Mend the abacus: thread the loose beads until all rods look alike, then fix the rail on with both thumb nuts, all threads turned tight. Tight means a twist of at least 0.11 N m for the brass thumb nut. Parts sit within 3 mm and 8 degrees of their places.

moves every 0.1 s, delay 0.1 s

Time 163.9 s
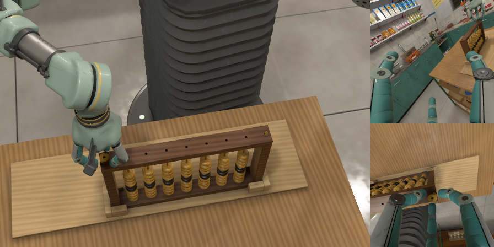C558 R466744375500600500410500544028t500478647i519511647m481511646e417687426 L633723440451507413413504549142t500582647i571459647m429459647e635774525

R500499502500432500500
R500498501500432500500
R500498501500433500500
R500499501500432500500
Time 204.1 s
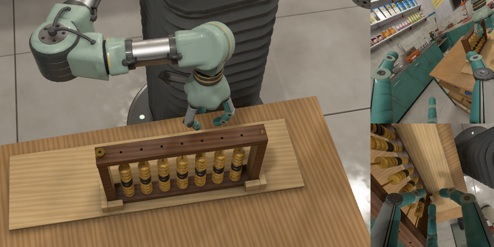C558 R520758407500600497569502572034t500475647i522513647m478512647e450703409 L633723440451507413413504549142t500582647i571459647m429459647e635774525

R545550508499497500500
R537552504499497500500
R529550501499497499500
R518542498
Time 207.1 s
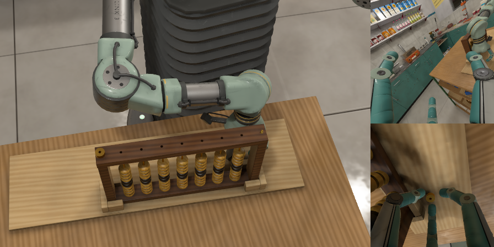C558 R541797408500600496565503576034t500475647i522513647m478512647e471728408 L633723440451507413413504549142t500582647i571459647m429459647e635774525

R499501498t500504499i495497498m505497498
R499501498t500507498i490494496m510494496
R499501498t500509496i487492494m513493494
hold
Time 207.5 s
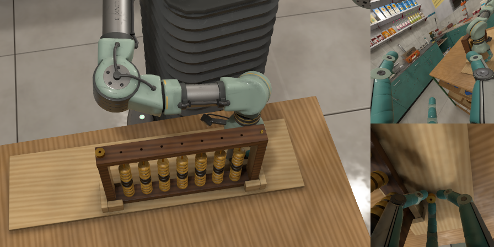C558 R541798407500600496565503576019t500482646i515509645m485508645e471728409 L633723440451507413413504549142t500582647i571459647m429459647e635774525

Ri492495496
hold
hold
Ri491496496
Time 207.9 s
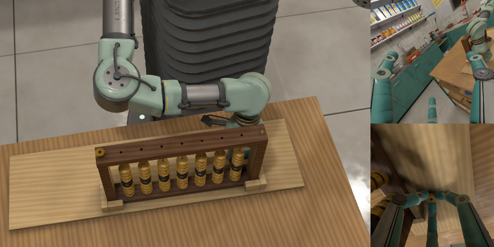C558 R541798407500600496564503576014t500483645i513507645m487508645e471728409 L633723440451507413413504549142t500582647i571459647m429459647e635774525

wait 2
R499498500
Rm508494495
hold
R499498501
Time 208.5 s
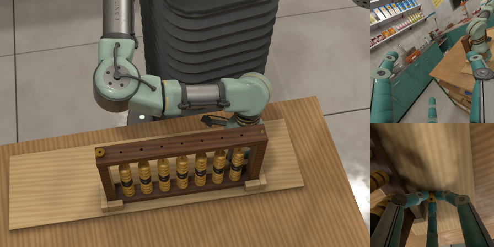C558 R541798407500600496565503576014t500483645i512507645m487507645e471728409 L633723440451507413413504549142t500582647i571459647m429459647e635774525

hold
hold
hold
R498495501500497500500
R498491503500494500500
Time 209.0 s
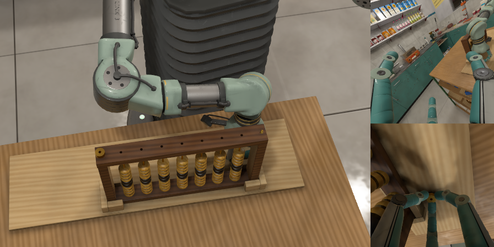C558 R541797407500600496564503576014t500483645i512507645m487507645e471728409 L633723440451507413413504549142t500582647i571459647m429459647e635774525

R498483505500489500500
R498477507500484500500
R498470508500480500500
R497467508500477500500
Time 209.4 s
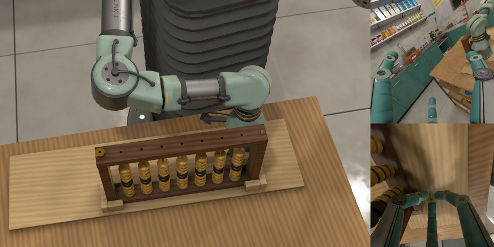C558 R541792408501600496554503584014t500483645i512507645m487507645e471725408 L633723440451507413413504549142t500582647i571459647m429459647e635774525

R497465508500476500500
R497465508500475500500
R498464508500475500500
R498464508500475500500
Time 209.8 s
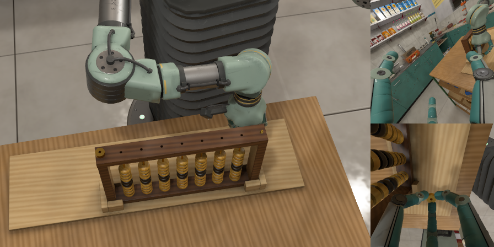C558 R540781411502600496528503596014t500483645i512507645m487507645e470716406 L633723440451507413413504549142t500582647i571459647m429459647e635774525

R498464507501476500500
R498464506501476500500
R498464505500476500500
R498463504500475500500
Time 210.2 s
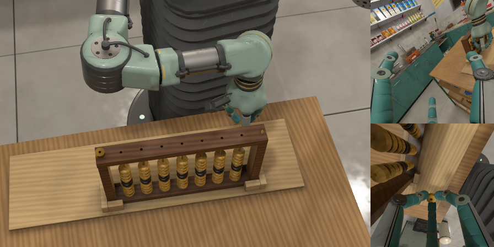C558 R540769413503600497500503600014t500483645i512507645m487507645e469706406 L633723440451507413413504549142t500582647i571459647m429459647e635774525

R499463503500475500500
R499463501500476500500
R500464499500476500500
R500464498500476500500
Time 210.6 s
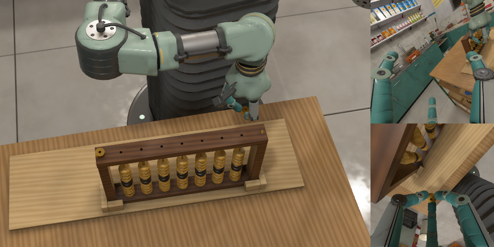C558 R540756414503600498469503595014t500483645i512507645m487507645e468694407 L633723440451507413413504549142t500582647i571459647m429459647e635774525

R501464496500475500500
R501465493500475500500
R502466489500476500500
R503468485500476500500
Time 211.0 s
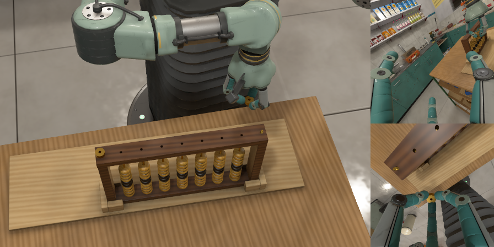C558 R541745411504600499443503582014t500483645i512507645m487507645e469685408 L633723440451507413413504549142t500582647i571459647m429459647e635774525

R504472481500476500500
R505476477500475500500
R506482473500475500500
R507486470500475500500
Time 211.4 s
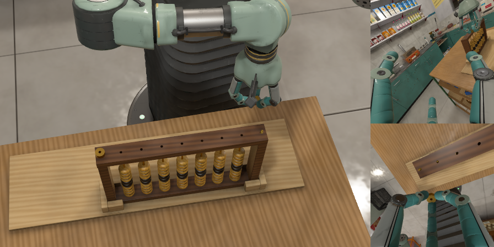C558 R543737405504600500425502566014t500483645i512507645m487507645e470680410 L633723440451507413413504549142t500582647i571459647m429459647e635774525

R506492470500477500500
R506495473499479500500
R504498479499484500500m508494496
R503499486499489499500
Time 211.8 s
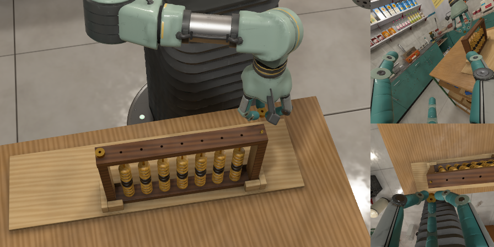C558 R545735395503600502410502544014t500483645i512507645m487507645e474677411 L633723440451507413413504549142t500582647i571459647m429459647e635774525

R501499492500493499500
R500499495
R499499498500498500500
R499500499
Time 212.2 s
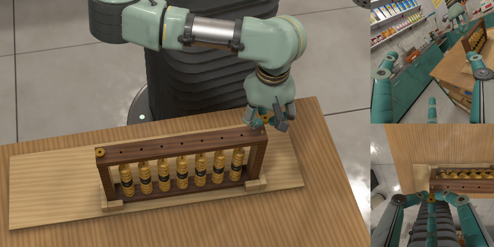C558 R546735392503600502407503536014t500483645i512507645m486507645e476677411 L633723440451507413413504549142t500582647i571459647m429459647e635774525

hold
hold
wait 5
R498503501
R498508500
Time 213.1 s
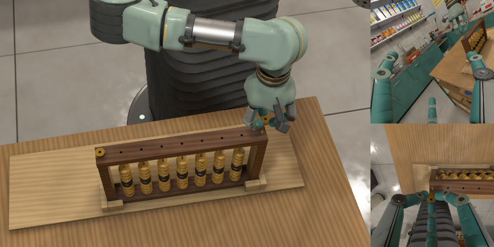C558 R546735392503600502407502536014t500483645i512507645m486507645e476677411 L633723440451507413413504549142t500582647i571459647m429459647e635774525

R498513500
R497514500
R498512500
R498508501i493495496m509494495
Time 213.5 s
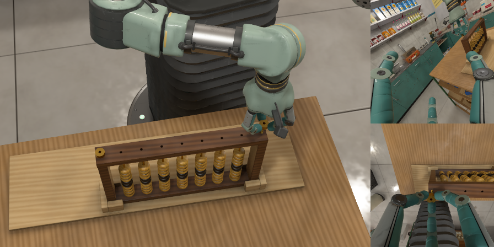C558 R546739391503600502407502536014t500483645i512507645m486507645e476680410 L633723440451507413413504549142t500582647i571459647m429459647e635774525

R499505501
R498502501
hold
hold
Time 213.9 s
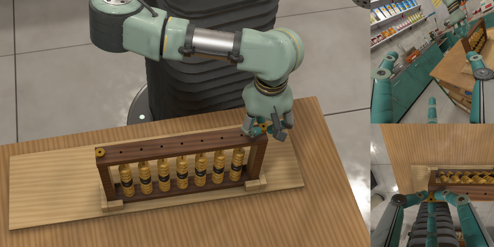C558 R546741391503600502407502536014t500483645i512506645m487507645e476681410 L633723440451507413413504549142t500582647i571459647m429459647e635774525

R499499501
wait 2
R499500501
R498502501
R498503501499500501500
R498504501499500502500
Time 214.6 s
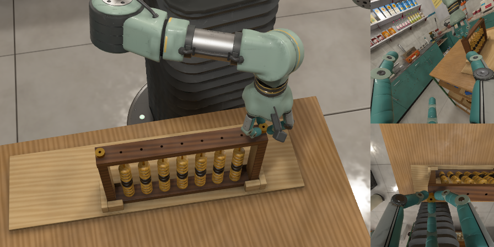C558 R546742391503600502407502536014t500483645i512506645m487507645e476682409 L633723440451507413413504549142t500582647i571459647m429459647e635774525

R499504501
R499503501499500502500
R499502501
R499501501499500501500
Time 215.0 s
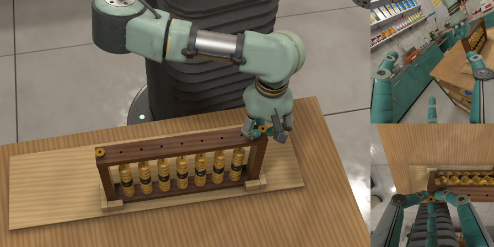C558 R546744391501600501407500536014t500483645i512507645m487507645e477682409 L633723440451507413413504549142t500582647i571459647m429459647e635774525

hold
hold
hold
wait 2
R498500501500512500500
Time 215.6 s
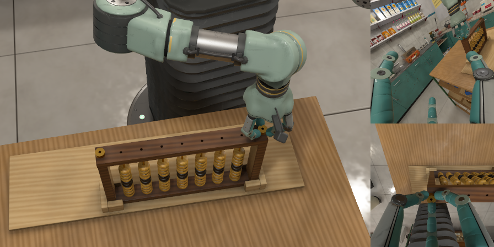C558 R546744391500600500407500536014t500483645i512507645m487507645e478682410 L633723440451507413413504549142t500582647i571459647m429459647e635774525

R498500501500526500500
R498500502500544500500
R499499502500557500500
R499499503500566500500
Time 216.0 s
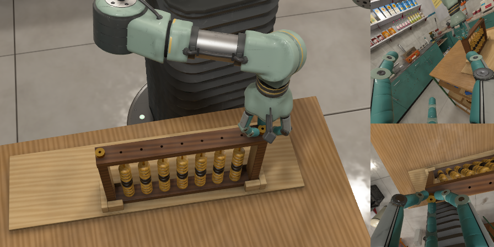C558 R546744392500600500423500563014t500483645i512506645m487507645e477682409 L633723440451507413413504549142t500582647i571459647m429459647e635774525

R499499503500569500500
R499499503500570500500i491496495
R500499502500570500500
R500499502500570500500
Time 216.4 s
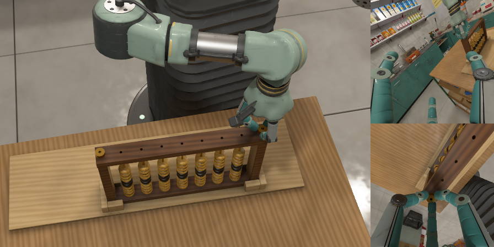C558 R546744392500600500490500600014t500483645i513506645m487507645e477685409 L633723440451507413413504549142t500582647i571459647m429459647e635774525

R500499502500570500500
R500499502500570500500
R501499501500570499500
R501499501500570499500
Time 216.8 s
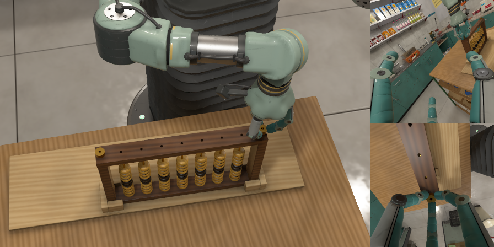C558 R547744392500600500565500576014t500483645i512506645m487507645e478688408 L633723440451507413413504549142t500582647i571459647m429459647e635774525

R501499500500568500500e505516498
R500499500500560500500
R500499501500548500500
R500499501500531500500
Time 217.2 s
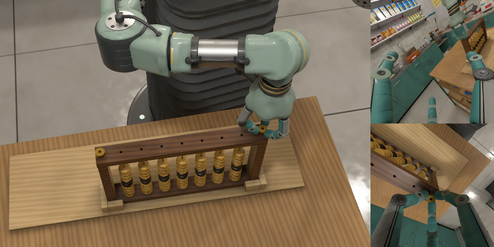C558 R547744392500600500599500511014t500483646i512506644m487507645e479692407 L633723440451507413413504549142t500582647i571459647m429459647e635774525

hold
hold
Ri492497496m508494495
hold
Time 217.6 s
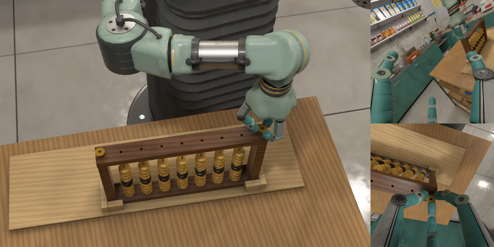C558 R547744392500600500600500491014t500483646i512506644m487506645e479694407 L633723440451507413413504549142t500582647i571459647m429459647e635774525

hold
Rt500504499i496499498m504497498
Rt500501500i500499500m500500501
Rt500499500i501501500m499501500
Rt500498500i502501500m498501500
hold
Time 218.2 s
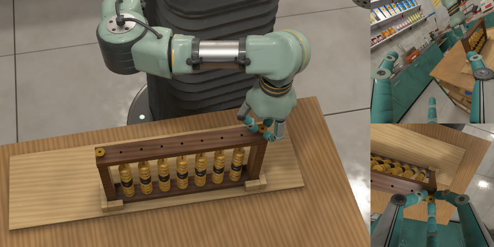C558 R547744392500600500600500491017t500481646i513506645m485507646e479694407 L633723440451507413413504549142t500582647i571459647m429459647e635774525

Rt500499499
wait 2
R498498501500493499500
R498498501500481499500
R498498501500465500500i502501500m499501500
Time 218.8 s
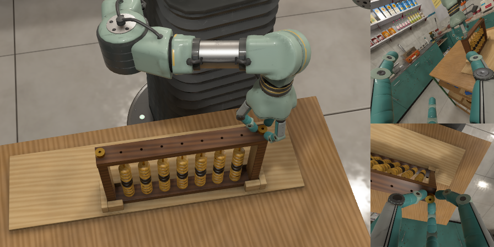C558 R548744392500600500600500493020t500479645i514507645m484508645e479694407 L633723440451507413413504549142t500582647i571459647m429459647e635774525

R498497500500449500500t500501500
R499497500500438500500i501501500
R499498500500432500500
R499498501499430500500
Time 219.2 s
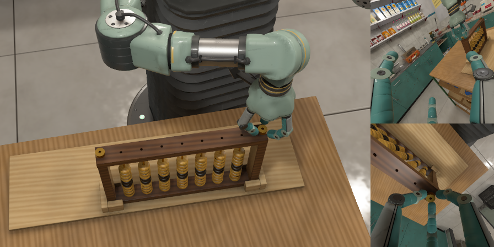C558 R547744392500600500591500542022t500480645i516508645m484508645e479691408 L633723440451507413413504549142t500582647i571459647m429459647e635774525

R498499501499429500500
R498498501500429500500t500501500
R498499501500429500500
R498499501500429500500t500500501i501501500m499501500
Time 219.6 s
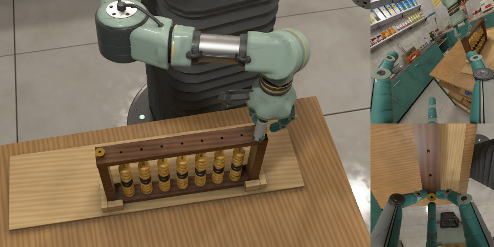C558 R547743392500600500522500597021t500480645i516508645m484508645e479685409 L633723440451507413413504549142t500582647i571459647m429459647e635774525

R498499501500429500500
R498499500500429500500t500499500i501500501
R498498500500429500500
R498498500500429500500i500499500
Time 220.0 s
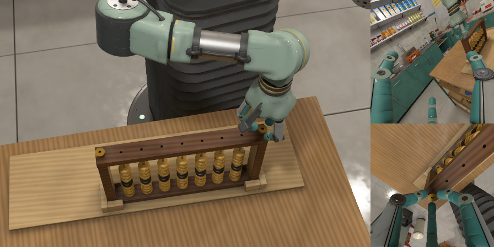C558 R547744392500600500453500588023t500480646i517510645m483509645e479683409 L633723440451507413413504549142t500582647i571459647m429459647e635774525

R498498501500429500500
R498499501500429500500i499500500
R498499501500429500500i500501500
R498499501500429500500
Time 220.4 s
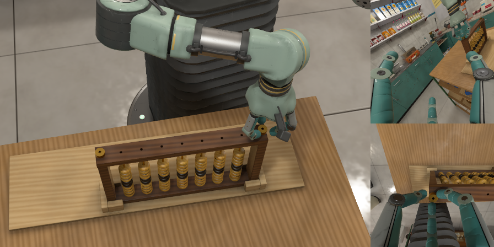C558 R547743392500600500403500526024t500479646i517509645m483509645e479680410 L633723440451507413413504549142t500582647i571459647m429459647e635774525

R498498501500430500500
R499498501500430499500t500499501i501500501m499501501
R498499501500429500500i502501501
R498499501500429500500m499501501
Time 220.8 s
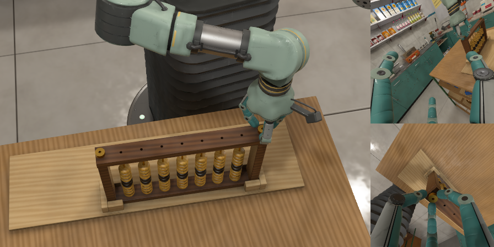C558 R547743392500600500415500448024t500479646i517510645m482509646e479678411 L633723440451507413413504549142t500582647i571459647m429459647e635774525

R498499500500429500500
R498500500500435500500m499501500
R498500500500444500500
R499500501500460500500
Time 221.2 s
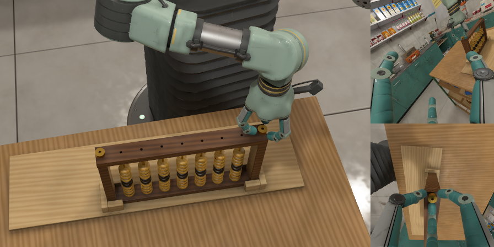C558 R547744392500600500479500402027t500478647i519511646m481510646e479677411 L633723440451507413413504549142t500582647i571459647m429459647e635774525

R499500501500477500500
hold
hold
R498499501t500505500i496498500m504498500
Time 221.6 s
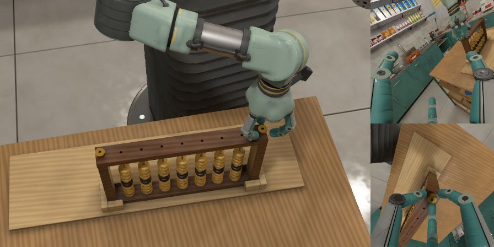C558 R547744392500600500514500401027t500478647i519511646m481511646e479676412 L633723440451507413413504549142t500582647i571459647m429459647e635774525

hold
Rt500505500m504498500
Rt500501500i499500500m501500500
Rt500505498i495497498m505497498
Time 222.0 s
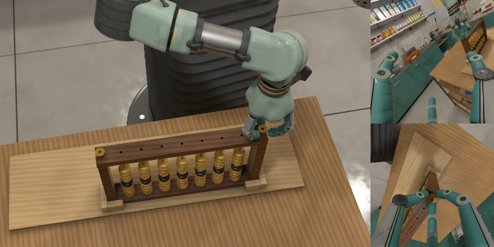C558 R547744392500600500514500401019t500483647i515509646m484509646e479676412 L633723440451507413413504549142t500582647i571459647m429459647e635774525

Rt500508496i491495495m509495495
R499498501500507500500t500506497i494496497m507496497
R499498501500518500500t500506498i495497498m507496497
R499498501500534500500t500506498i494497498
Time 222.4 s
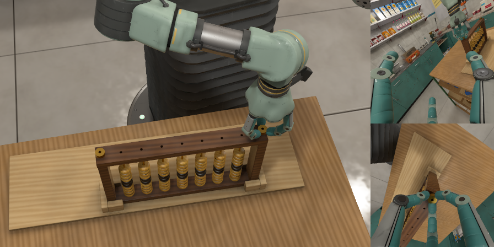C558 R547744392500600500511500401015t500485646i513507645m486509646e479676411 L633723440451507413413504549142t500582647i571459647m429459647e635774525

R499498501500550499500m507495496e500508497
R499498501500562499500i493498497
R499498501500567499500m507494496
R498499501500569500500
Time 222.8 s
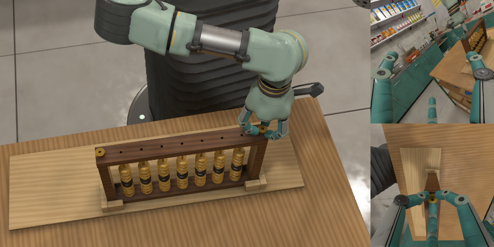C558 R547744392500600500456500410014t500486646i513507646m486509646e479678411 L633723440451507413413504549142t500582647i571459647m429459647e635774525

R498499501500569500500t500506497i491497496m508493496
R498498501500570500500
R498498501500570500500
R499498502500570500500i492498496
